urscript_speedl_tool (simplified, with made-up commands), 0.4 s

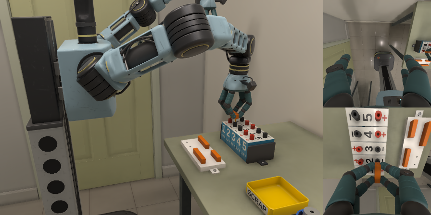R 235 322 823, -3 100 -1, -96 -3 -27, 6, tips 19 -10 130, 19 13 130, -19 12 131, -19 -11 130. L 188 73 1188, 0 100 0, 26 0 -96, 112, tips 19 66 131, 19 -66 131, -19 -66 131, -19 66 131. Base. Camera 434, -1 34 94, 100 2 0

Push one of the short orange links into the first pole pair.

right: speedl(in_tool([0.000, 0.000, 0.023, -0.01, 0.00, 0.00]), a=5)
right: rq_move(255)
right: set_thumb([0.000, 0.000, 0.000])
right: set_index([0.000, 0.000, 0.000])
right: set_middle([0.000, 0.000, 0.000])
right: set_ring([0.000, 0.000, 0.000])
left: speedl(in_tool([-0.001, 0.000, 0.000, 0.00, 0.00, 0.00]), a=5)
left: rq_move(0)
left: set_thumb([0.000, 0.000, 0.000])
left: set_index([0.000, 0.000, 0.000])
left: set_middle([0.000, 0.000, 0.000])
left: set_ring([0.000, 0.000, 0.000])
set_base([0.000, 0.000, 0.000])
